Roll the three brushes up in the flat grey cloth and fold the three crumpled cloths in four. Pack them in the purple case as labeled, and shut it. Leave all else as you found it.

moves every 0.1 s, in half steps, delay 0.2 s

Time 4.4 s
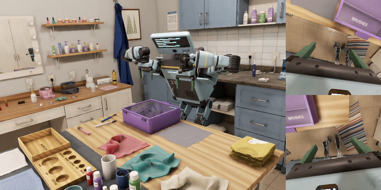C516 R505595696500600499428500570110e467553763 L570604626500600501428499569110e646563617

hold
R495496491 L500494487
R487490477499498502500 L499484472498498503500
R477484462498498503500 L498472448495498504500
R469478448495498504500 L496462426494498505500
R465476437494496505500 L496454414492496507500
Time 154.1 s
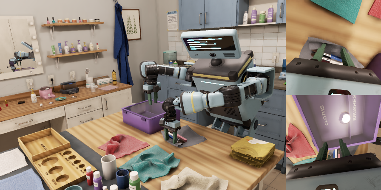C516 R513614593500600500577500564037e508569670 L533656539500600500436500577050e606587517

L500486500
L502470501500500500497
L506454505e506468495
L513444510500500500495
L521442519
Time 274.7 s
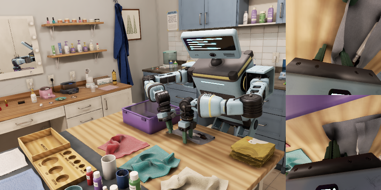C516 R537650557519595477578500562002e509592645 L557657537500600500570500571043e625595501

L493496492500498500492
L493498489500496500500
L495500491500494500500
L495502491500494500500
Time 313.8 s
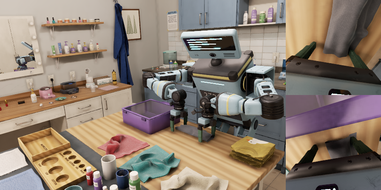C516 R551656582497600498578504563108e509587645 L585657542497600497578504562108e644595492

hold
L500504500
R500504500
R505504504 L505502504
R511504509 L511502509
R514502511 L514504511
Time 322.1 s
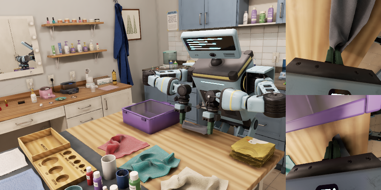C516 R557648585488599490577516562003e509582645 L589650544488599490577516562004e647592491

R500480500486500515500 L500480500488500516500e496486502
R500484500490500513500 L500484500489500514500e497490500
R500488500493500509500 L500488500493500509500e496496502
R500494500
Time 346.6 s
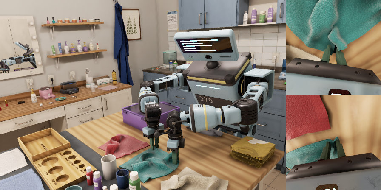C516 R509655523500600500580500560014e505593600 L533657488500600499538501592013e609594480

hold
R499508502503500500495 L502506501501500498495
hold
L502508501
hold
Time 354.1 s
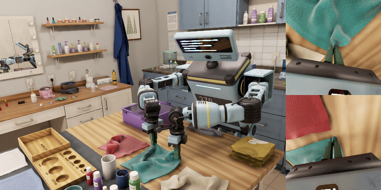C516 R509649526500600500578500562007e503589603 L535651488500600500548500588006e612591478

R499488504 L506486499500508500500
R500490503 L504490501500506500500
hold
hold
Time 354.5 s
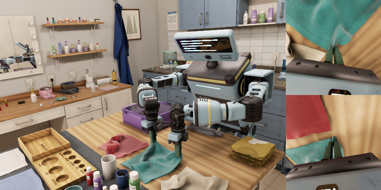C516 R509646527501600500578499563007e503588604 L537648488500600501554499584006e613589478

hold
hold
R500500500500500500497 L500500500500500500497
hold
hold
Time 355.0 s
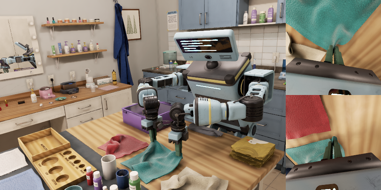C516 R508646527501600500578499563006e503588604 L537647488500600501555499584006e613589478

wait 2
R502490504 L506490502500504500500
R505476509499498502500 L515476504500510500500
R509460515 L524460508499518502500
R514452518500498500500 L531452512498522499500
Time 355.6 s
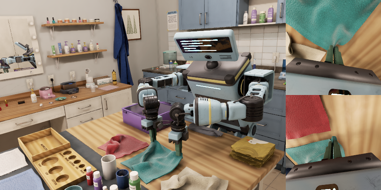C516 R509645527501600500578499563005e503587604 L537647488500600501555499583005e614589477

R513448520 L533448513498522499500e524466488
R513448520500498500500 L531446512500524500500
R515448519 L530446510500522500500
R515446519502498501500 L530446510500520500500
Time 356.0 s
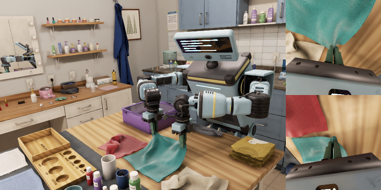C516 R511635531500600499577500564005e501582608 L543637490500600500567500575005e619584475

R517444518 L530444510500514500500
R518444516 L529444512
R518446516 L527444511
R521444516 L524444511
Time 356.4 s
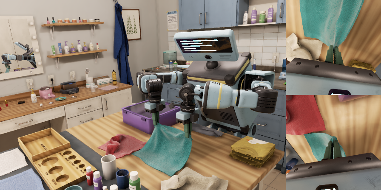C516 R514624535499600500576501565005e500576611 L550625493499600500576501564005e624578473

R521442516 L524444511
R521444516 L524444511e514468501
R519444515 L524444511e513464503
R519442515e507462508 L523442513498500499500e515456507
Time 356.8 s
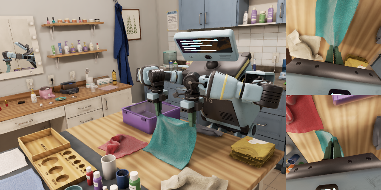C516 R519612538499600500576501565005e500570613 L555613495499600500577500564005e628573472

R519442515e511448511 L523444513e515450509
R518442516e513446513 L520442513e513458510
R518440516e513456510 L520440513e513452513
R516444515 L517444513e515452514
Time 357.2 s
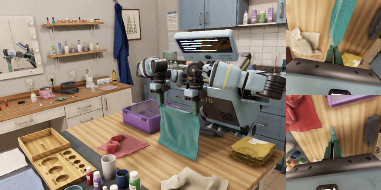C516 R523599542500600500576500565005e502562614 L560600498500600499577501564005e631564473

R511454511 L514454511e510468510
R509466507e511474506 L509468507e504482505
R505482504e508480506 L505484504
hold
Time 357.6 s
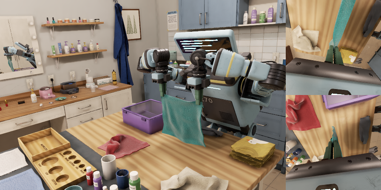C516 R526587545500600500576500565005e505554616 L564588500500600499577501564005e634555475

hold
hold
hold
hold
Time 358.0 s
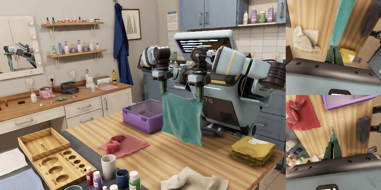C516 R527585545500600500576500565005e506552617 L564586501500600500577500564005e634554476

hold
hold
hold
hold
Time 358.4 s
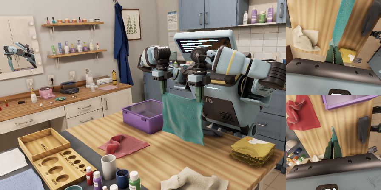C516 R527585545500600500576500565005e506552617 L564586501500600500577500564005e634554476

hold
hold
hold
hold
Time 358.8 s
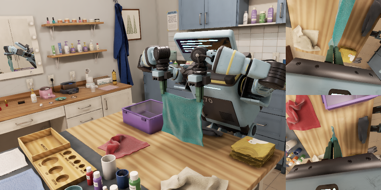C516 R527585545500600500576500565005e506552617 L564586501500600500577500564005e634555476

hold
hold
hold
hold
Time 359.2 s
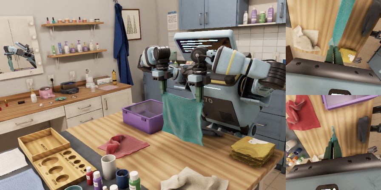C516 R527585545500600500576500565005e506552617 L564586501500600500577500564005e634555476

hold
hold
hold
hold
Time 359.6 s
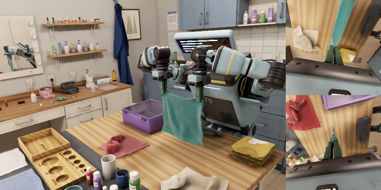C516 R527585545500600500576500565005e506552617 L564586501500600500577500564005e634555476

hold
hold
hold
hold
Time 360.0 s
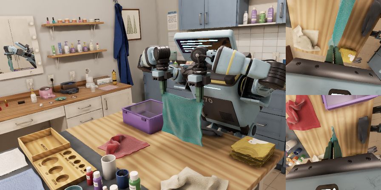C516 R527585545500600500576500565005e506552617 L564586501500600500577500564005e634555476

hold
hold
hold
hold
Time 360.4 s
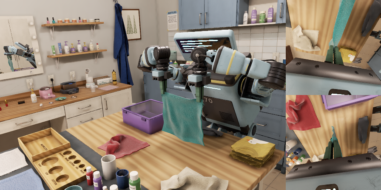C516 R527585545500600500576500565005e506552617 L564586501500600500577500564005e634555476

hold
hold
hold
hold
